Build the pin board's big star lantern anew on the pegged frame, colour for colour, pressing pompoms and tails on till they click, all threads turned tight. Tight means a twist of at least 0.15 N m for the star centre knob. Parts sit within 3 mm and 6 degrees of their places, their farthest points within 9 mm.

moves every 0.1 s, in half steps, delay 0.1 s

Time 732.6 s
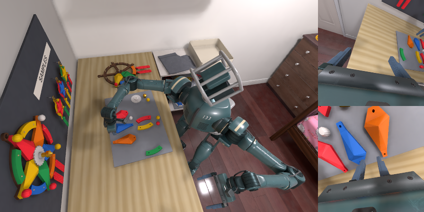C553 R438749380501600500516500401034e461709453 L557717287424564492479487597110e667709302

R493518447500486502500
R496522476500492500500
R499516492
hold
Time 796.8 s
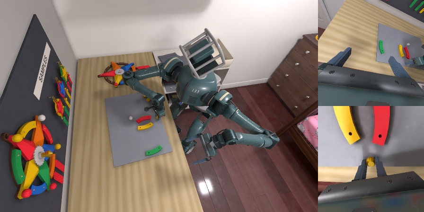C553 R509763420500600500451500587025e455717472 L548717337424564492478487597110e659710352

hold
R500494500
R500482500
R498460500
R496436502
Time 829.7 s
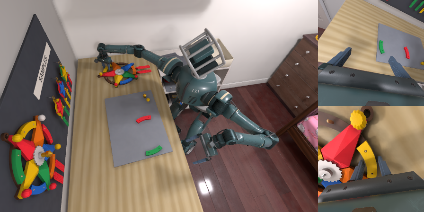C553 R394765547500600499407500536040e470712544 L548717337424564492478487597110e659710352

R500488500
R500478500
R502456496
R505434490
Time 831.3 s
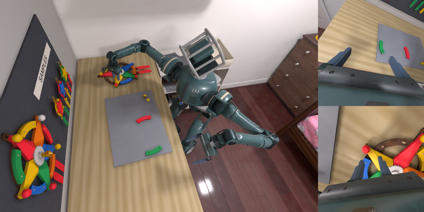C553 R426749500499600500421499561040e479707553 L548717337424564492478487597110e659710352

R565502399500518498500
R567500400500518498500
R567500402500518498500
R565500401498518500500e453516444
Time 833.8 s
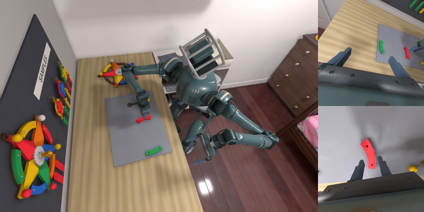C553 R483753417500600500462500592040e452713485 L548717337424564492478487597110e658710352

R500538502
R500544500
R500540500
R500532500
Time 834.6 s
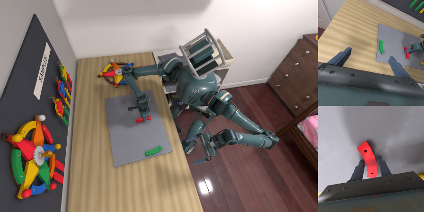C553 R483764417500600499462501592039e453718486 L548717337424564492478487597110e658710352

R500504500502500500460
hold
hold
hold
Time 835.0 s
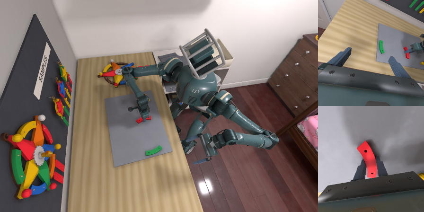C553 R483764417500600500462500592028e453718485 L548717337424564492478487597110e659710352

hold
hold
R500496502
R500484502
R498460502
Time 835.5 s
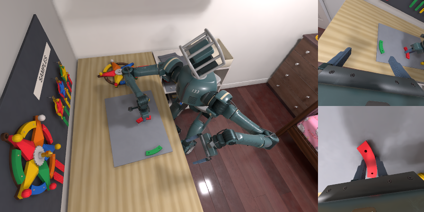C553 R483764417500600500462500592028e453718486 L548717337424564492478487597110e658710352

R498434504
R490430525498502498500
R478448560500506498500
R468472589500508500500
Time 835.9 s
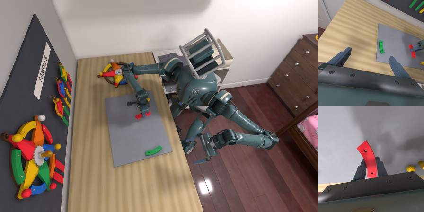C553 R482752421500600500463501593028e452713487 L548717337424564492478487597110e658710352

R463488603500508500500
R462496607500508500500
R460500609502510498500
R460500609502510500500
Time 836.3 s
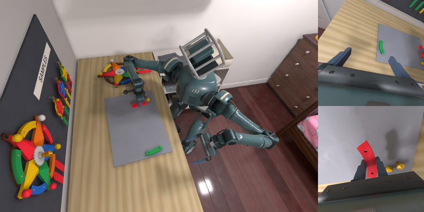C553 R474749442500600499468501595028e453712510 L548717337424564492478487597110e658710352

R460500609502510500500
R460500609500508500500
R460500609500508500500
R460500609500510500500
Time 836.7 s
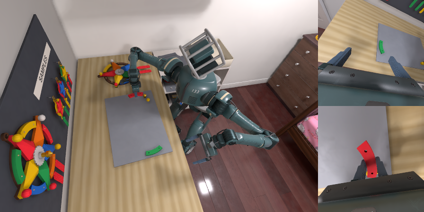C553 R465749464500600500475501597028e464711535 L548717337424564492478487597110e658710352

R460500609502510500500
R460500609502510500500
R460500609500510500500
R460500609500510500500e581494558
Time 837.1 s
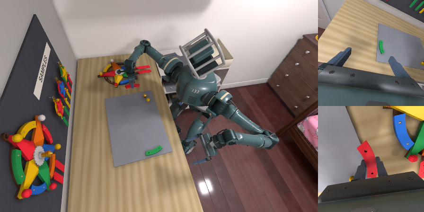C553 R457749487500600500482500598028e481708555 L548717337424564492478487597110e658710352

R460500609500510502500e572500543
R460500609502508502500
R460500609502508500500
R460500609502510500500
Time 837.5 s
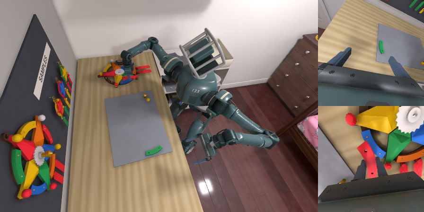C553 R449749509500600500488500599028e497707565 L548717337424564492478487597110e659710352

R460500609502510500500
R462500609502510502500e531500511
R460500609500508502500e523504508
R460500609500508502500e510500503
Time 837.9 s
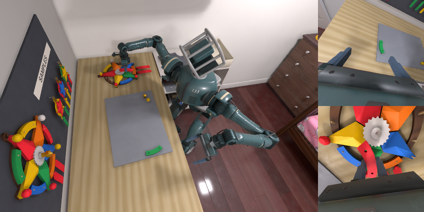C553 R440749532500600500495500600028e505705568 L548717337424564492478487597110e659710352

R460500609502510500500e500498500
R462500607502510500500e492500497
R460500607502510500500e486500495
R465514595502508502500
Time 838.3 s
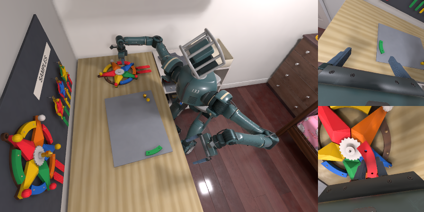C553 R432749554501600499502501600028e506706568 L548717337424564492478487597110e659710352

R473534574502506502500
R482546545
R490542519502502500500
R498528504
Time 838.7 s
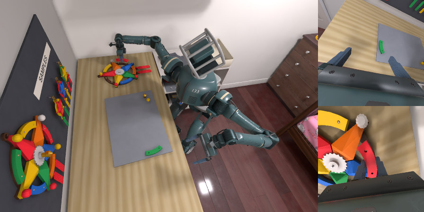C553 R427756568500600499506501600028e502706567 L548717337424564492478487597110e659710352

hold
hold
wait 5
R498502500
R498508500500498500500
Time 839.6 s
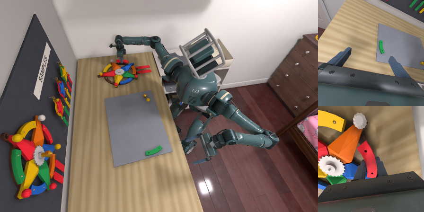C553 R427759568500600500506500600028e502706567 L548717337424564492478487597110e659710352

R496510500
R498510500
R498508500
R500508500
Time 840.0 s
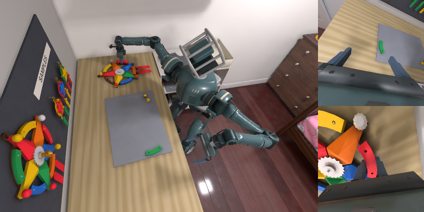C553 R426760567500600500505500600028e502706567 L548717337424564492478487597110e659710352

R500510500
R500510500
R500512500
R500512500
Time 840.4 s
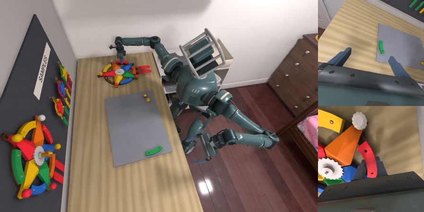C553 R426762568500600500505500600028e502706567 L548717337424564492478487597110e659710352

R500514500
R500514500
R500512500
R500506500
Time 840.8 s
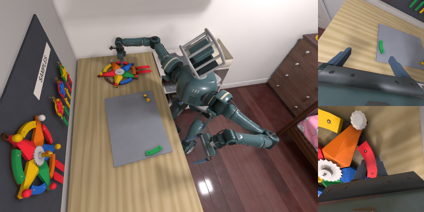C553 R426764568500600500505500600028e502706567 L548717337424564492478487597110e659710352

R500502500
hold
hold
R500500500500500500510
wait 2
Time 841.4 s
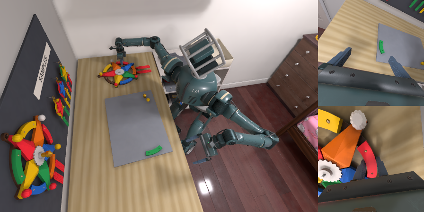C553 R426764568500600500505500600034e502706567 L548717337424564492478487597110e659710352

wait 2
R500498500
R500494500
R500490500
R500480500e502502500
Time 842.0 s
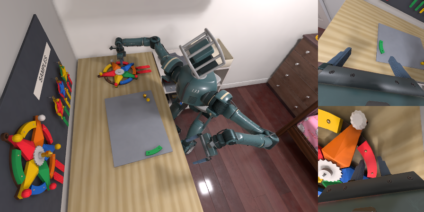C553 R426764568500600500505500600038e502706567 L548717337424564492478487597110e659710352

R500464500e500502500
R500448500e496500500
R500442500
R500446498
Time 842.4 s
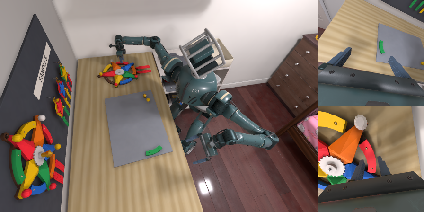C553 R426757568500600500505500600038e502706567 L548717337424564492478487597110e659710352

R500460500
R498474500
hold
hold
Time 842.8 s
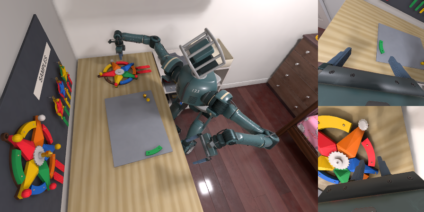C553 R426748568500600500505500600038e501705566 L548717337424564492478487597110e659710352

hold
B500501500
B497506500
B494515500
B490523499
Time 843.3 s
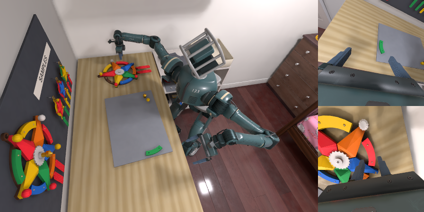C553 R427748567500600500505500600038e501705566 L549717337424564492478487597110e659710352

R502496498 B488528499
B487529499
B489527500
B492520500
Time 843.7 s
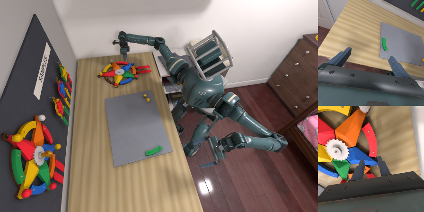C553 R438748563500600500505500600038e512705561 L559717332424564492479487597110e670710347

B496511500
hold
hold
hold
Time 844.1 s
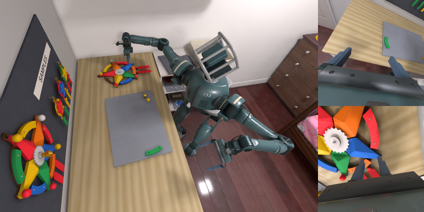C553 R443748560500600500506500600038e518705559 L565717329424564492479487597110e675710344

hold
hold
R500500498
R505500488
R512500475
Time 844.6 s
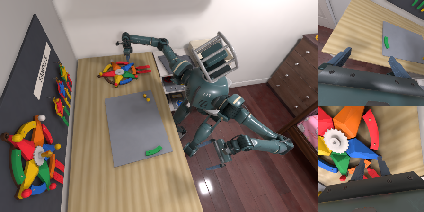C553 R443748560500600500506500600038e517705559 L565717330424564492479487597110e675710344

R520502456
R528502436500502500500
R535502419
R543500405e523508508
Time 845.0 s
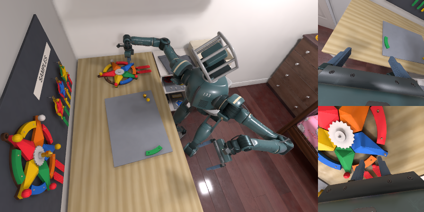C553 R447748552500600500506500600038e521704560 L565717330424564492479487597110e675710344

R545500400498502500500
R545502398
R545502400498502498500
R543502399e490502497
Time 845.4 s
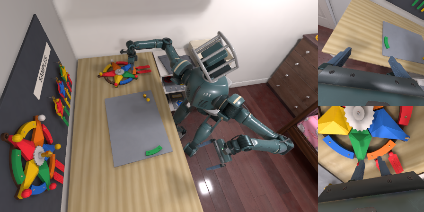C553 R456748532499600500507500600038e525705561 L565717329424564492479487597110e675709344

R543502398e480506494
R545500398498502500500e475506492
R545498398e467502489
R545500400e457502484
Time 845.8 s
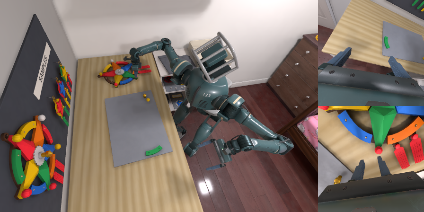C553 R466748511500600500508500600038e522706560 L565717329424564492479487597110e675710344

R543502399500502498500e442506477
R545502400
R545502400
R545502400498502500500
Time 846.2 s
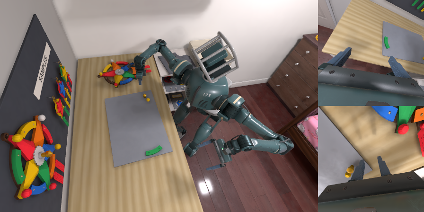C553 R475749491500600501509499600038e511706556 L565717329424564492479487597110e675710344

R545502400
R545502402500502498500
R542506411500502498500
R535512427
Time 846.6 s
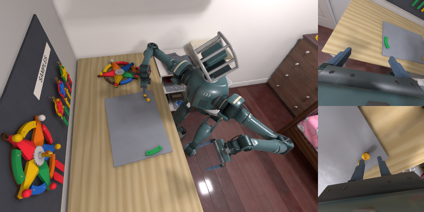C553 R485749470500600501510499599038e493708544 L565717330424564492479487597110e675710344

R522520454
R510524479
hold
R500506500
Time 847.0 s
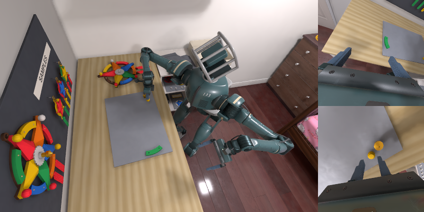C553 R490753460500600500511500599038e484710534 L565717329424564492479487597110e675710344

hold
hold
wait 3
R500510502
R500520504
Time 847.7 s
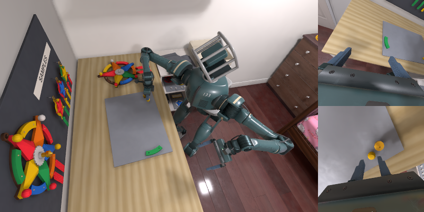C553 R490753460500600500511500599038e484710534 L565717329424564492479487597110e675710344

R500534504
R500540502
R500536502
R500528502
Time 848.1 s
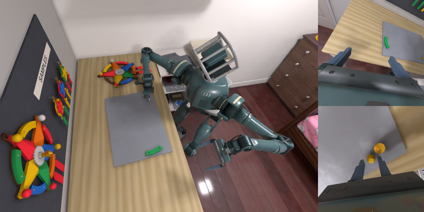C553 R490759460500600500511500599038e485711535 L565717329424564492479487597110e675710344

R500516500
hold
R500502500
hold
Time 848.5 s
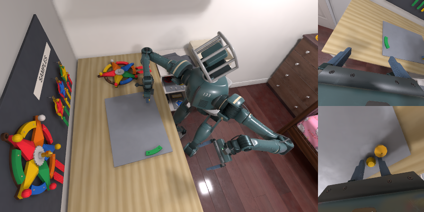C553 R490763460500600500511500599038e486711535 L565717329424564492479487597110e675710344

hold
hold
R500500500500500500462
hold
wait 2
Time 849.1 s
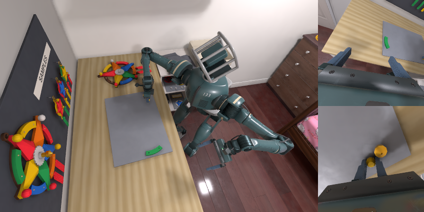C553 R490763460500600500511500599025e486711536 L565717329424564492479487597110e675710344

hold
hold
R500492500
R500480500
R500460500
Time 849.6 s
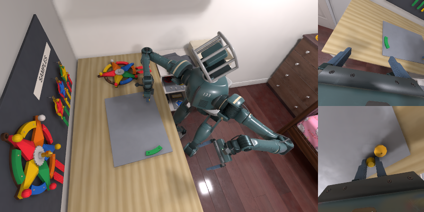C553 R490762460500600500511500599024e486711536 L565717329424564492479487597110e675710344

R500436502
R492432521500494500500
R479446554500486500500
R466468585500478500500
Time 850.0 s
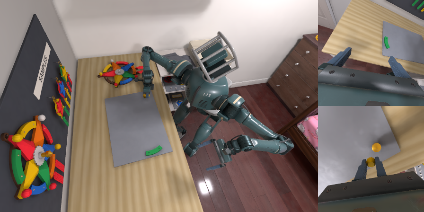C553 R489751463500600500508500600024e486709536 L565717329424564492479487597110e675710344

R463486603500474500500e593488583
R460498609500472500500e600494573
R460500609500470500500e597496561
R460500609500470500500e590496548
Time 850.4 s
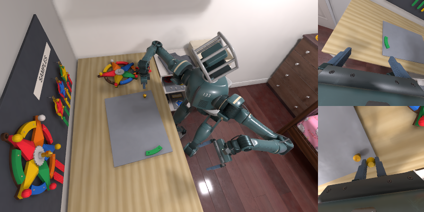C553 R481748484500600500490500599024e504707552 L565717329424564492479487597110e675710344

R460500609500470502500
R460502609500470502500
R462502609502470502500
R462500609502470500500e543504512
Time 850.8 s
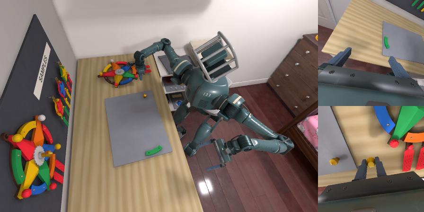C553 R472748506500600499469501595024e522706560 L565717329424564492479487597110e675710344

R460500607502470500500
R460500607502470500500
R460500607502470502500
R460500609500470502500e510504503
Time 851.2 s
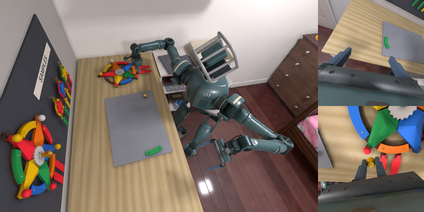C553 R464748529501600500450500587024e530706563 L565717329424564492479487597110e675710344

R460500609500470502500e500506500
R460500607502470500500e486498497
R460500607502470500500e478496494
R463506597502472500500e474498494 Le500500500
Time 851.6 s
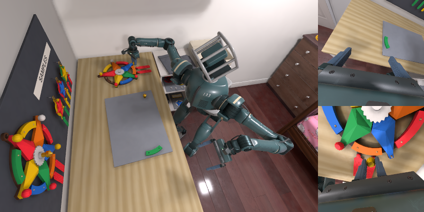C553 R456748551501600500433501574024e530706563 L565717329424564492479487597110e675710344

R468520583502476502500e478500494
R477530556502482502500e480502496
R490534527
R494524503
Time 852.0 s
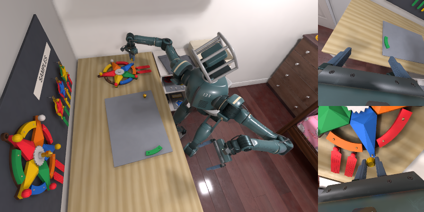C553 R450752566500600500423500564024e525706561 L565717329424564492479487597110e675710344

R498514498
hold
hold
R500500500
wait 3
R500502500
R500506500
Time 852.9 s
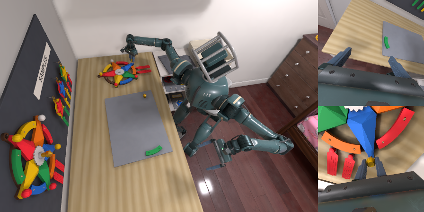C553 R450755566500600500423500564024e525707561 L565717329424564492479487597110e675710344

R500510500
R500512500
R500510500
R500508500
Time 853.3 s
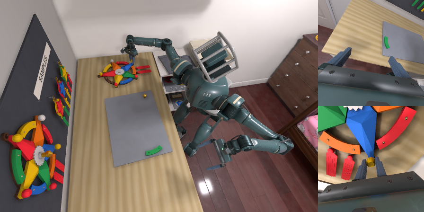C553 R450757566500600500423500564024e525707561 L565717329424564492479487597110e675710344

R500508500
R500510500
R500510500
R502512500
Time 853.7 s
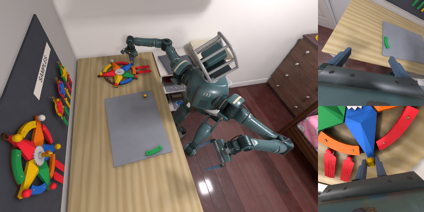C553 R450758566500600500423500564024e525707562 L565717329424564492479487597110e675710344

R500512500
R500510500
R500512500
R500512500
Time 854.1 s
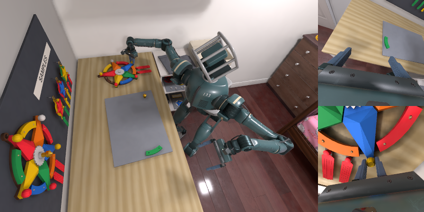C553 R450760566500600500423500564024e525708562 L565717329424564492479487597110e675710344

R500514500
hold
R502510502
R502506502
R502504500
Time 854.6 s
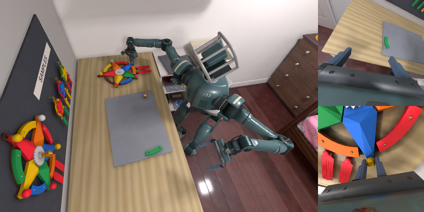C553 R450761566499600500423500564024e525707562 L565717329424564492479487597110e675710344

hold
hold
R500502500500500498516
R500500500
R500498500
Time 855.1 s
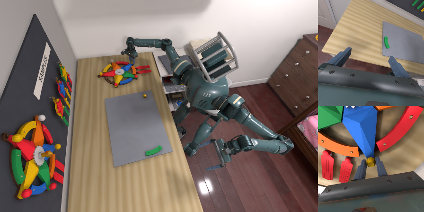C553 R450761566500600500423500564032e525707562 L565717329424564492479487597110e675710344

R500494500
R500488500
R500476498500498500500
R503456488500494500500e504496500
